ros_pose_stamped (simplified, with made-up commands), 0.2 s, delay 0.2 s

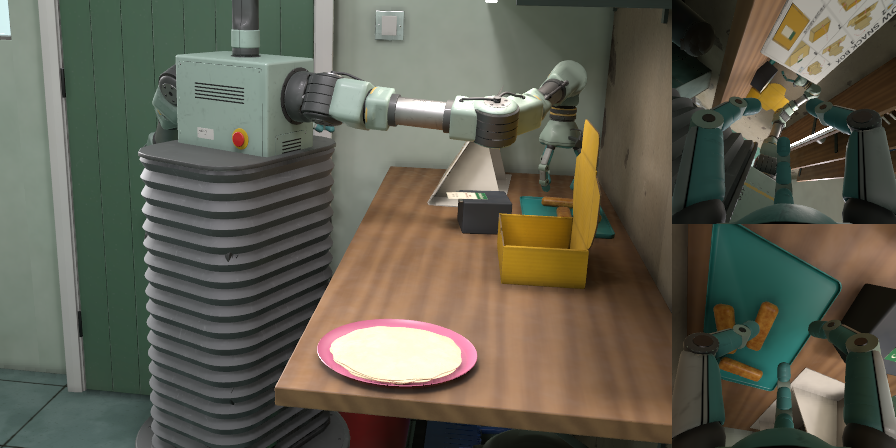R 418 -612 104, 0 1 -100, -34 94 1, 64, tips 0 -40 147, 34 20 147, -34 20 146. L 377 35 145, 10 -98 -14, 93 5 35, 58, tips 0 37 146, 32 -19 146, -32 -19 147. Base. Camera -1483 -1309 558, 79 55 -28, 57 -82 2
right_pose: {position: {x: 0.4177, y: -0.6116, z: 0.1037}, orientation: {x: 0.175, y: -0.985, z: -0.005, w: 0.001}}
right_gripper: {position: 0.0636}
right_thumb: {thumb_x: 0.0000, thumb_y: -0.0400, thumb_z: 0.1467}
right_index: {index_x: 0.0344, index_y: 0.0199, index_z: 0.1467}
right_middle: {middle_x: -0.0343, middle_y: 0.0197, middle_z: 0.1465}
left_pose: {position: {x: 0.3770, y: 0.0345, z: 0.1453}, orientation: {x: 0.599, y: 0.460, z: -0.344, w: 0.558}}
left_gripper: {position: 0.0583}
left_thumb: {thumb_x: 0.0000, thumb_y: 0.0368, thumb_z: 0.1464}
left_index: {index_x: 0.0324, index_y: -0.0189, index_z: 0.1465}
left_middle: {middle_x: -0.0319, middle_y: -0.0190, middle_z: 0.1468}
base: {forward: 0.0000, left: 0.0000, turn_left: 0.000}

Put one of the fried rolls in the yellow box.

right_pose: {position: {x: 0.4632, y: -0.6168, z: 0.1039}, orientation: {x: 0.203, y: -0.979, z: 0.000, w: 0.000}}
right_gripper: {position: 0.0641}
right_thumb: {thumb_x: 0.0000, thumb_y: -0.0402, thumb_z: 0.1467}
right_index: {index_x: 0.0349, index_y: 0.0195, index_z: 0.1467}
right_middle: {middle_x: -0.0344, middle_y: 0.0204, middle_z: 0.1465}
left_pose: {position: {x: 0.3768, y: 0.0348, z: 0.1455}, orientation: {x: 0.599, y: 0.459, z: -0.344, w: 0.559}}
left_gripper: {position: 0.0584}
left_thumb: {thumb_x: 0.0000, thumb_y: 0.0368, thumb_z: 0.1462}
left_index: {index_x: 0.0332, index_y: -0.0190, index_z: 0.1467}
left_middle: {middle_x: -0.0316, middle_y: -0.0189, middle_z: 0.1468}
